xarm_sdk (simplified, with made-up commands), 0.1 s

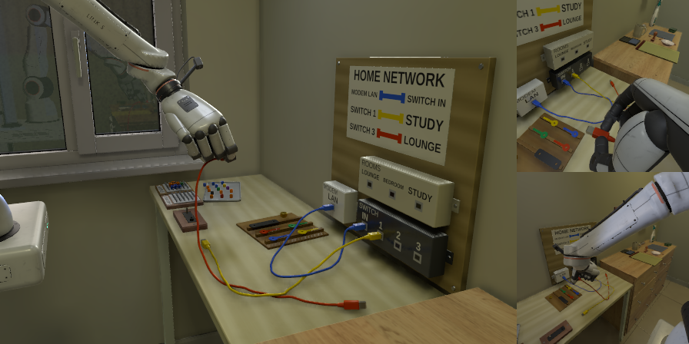R 591 51 219, 41 14 -90, 20 -98 -6, 1, tips 25 51 154, 26 82 156, 9 65 88, -14 62 79, -31 59 72. Base. Camera 262 -917 462, 38 89 -26, 92 -40 0
arm.set_servo_cartesian([590.8, 50.7, 219.3, -176.2, -25.4, 10.2])
arm.set_gripper_position(6)
arm.move_thumb(25.0, 51.2, 154.1)
arm.move_index(25.6, 82.4, 156.0)
arm.move_middle(9.2, 64.6, 88.3)
arm.move_ring(-14.4, 61.6, 78.6)
arm.move_little(-31.4, 59.5, 71.5)
base.move(0.0, 0.0, 0.0)

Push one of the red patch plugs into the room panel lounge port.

arm.set_servo_cartesian([593.5, 47.8, 219.0, -176.2, -25.4, 10.0])
arm.set_gripper_position(0)
arm.move_thumb(26.4, 58.2, 151.3)
arm.move_index(26.7, 75.0, 152.2)
arm.move_middle(9.3, 64.2, 88.6)
arm.move_ring(-14.6, 61.9, 78.3)
arm.move_little(-31.1, 59.4, 71.5)
base.move(0.2, 0.0, 0.0)
